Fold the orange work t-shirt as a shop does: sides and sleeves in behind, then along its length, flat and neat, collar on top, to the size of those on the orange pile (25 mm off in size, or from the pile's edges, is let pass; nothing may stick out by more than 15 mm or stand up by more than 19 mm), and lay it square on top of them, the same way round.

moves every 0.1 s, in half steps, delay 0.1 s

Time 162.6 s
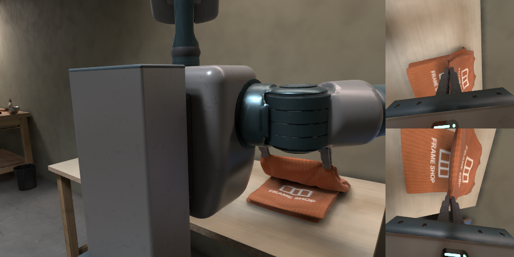C511 R619583487531586539555450567006e652516396 L574583523531587539555450567004e490504549

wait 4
R500498500 L500498500
hold
hold
hold
R493506493 L493506493
R489514486 L487514487
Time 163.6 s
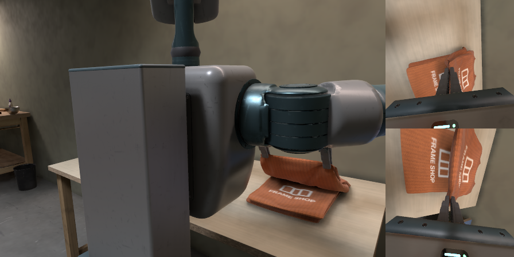C511 R619583487531587539555450567006e652516396 L574583524531587539555450567004e490504549

R481524479e500510500 L481526479
R478532474 L478534474
R474540467 L475540469
R472546464 L472544464
R468548461 L468550461
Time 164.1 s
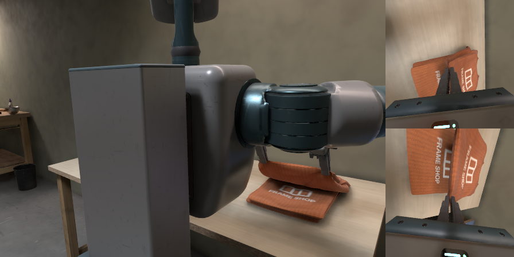C511 R615589482531586539555450567006e652521395 L571589519531587539555450567004e491509550

R467552460 L467552460
R467552460 L466552458e515540497
R466552458 L466552458e517538496
R466550458498500501500 L466550458498500501500
R468548459 L467548460
